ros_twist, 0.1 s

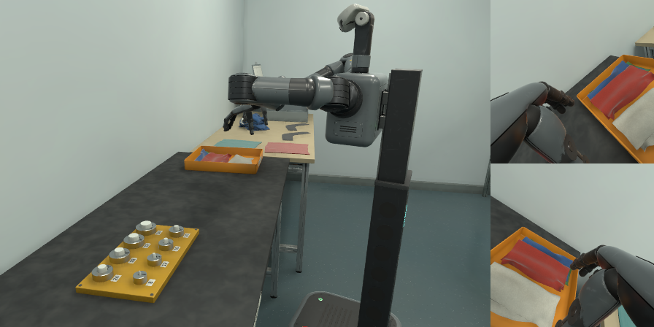R 579 -248 220, 9 8 -99, 98 18 11, 96, tips 16 -9 123, 29 103 124, 6 104 124, -18 104 121. L 534 6 221, 12 -7 -99, -99 -12 -11, 95, tips 17 8 123, 29 -103 125, 6 -102 125, -18 -102 121. Base. Camera -189 1403 523, 43 -86 -28, -89 -45 2

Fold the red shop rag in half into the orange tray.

right_twist: {linear: {x: -0.040, y: -0.005, z: 0.020}, angular: {x: -0.01, y: -0.02, z: -0.08}}
right_gripper: {position: 0.096}
right_thumb: {thumb_x: 0.000, thumb_y: 0.000, thumb_z: 0.000}
right_index: {index_x: 0.000, index_y: 0.000, index_z: 0.000}
right_middle: {middle_x: 0.000, middle_y: 0.000, middle_z: 0.000}
right_ring: {ring_x: 0.000, ring_y: 0.000, ring_z: 0.000}
left_twist: {linear: {x: -0.028, y: 0.011, z: 0.014}, angular: {x: -0.03, y: -0.03, z: -0.08}}
left_gripper: {position: 0.096}
left_thumb: {thumb_x: 0.000, thumb_y: 0.000, thumb_z: 0.000}
left_index: {index_x: 0.000, index_y: 0.000, index_z: 0.000}
left_middle: {middle_x: 0.000, middle_y: 0.000, middle_z: 0.000}
left_ring: {ring_x: 0.008, ring_y: -0.012, ring_z: 0.000}
cmd_vel: {linear: {x: 0.000, y: 0.000}, angular: {z: 0.00}}
